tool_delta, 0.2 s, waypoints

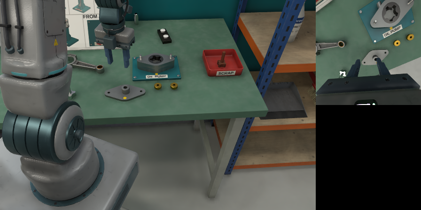R -128 515 684, 0 100 0, 95 0 -33, 49. Base. Camera 625, 0 73 69, 100 0 0

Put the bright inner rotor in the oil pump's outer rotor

R467454500500500505503 B500500500
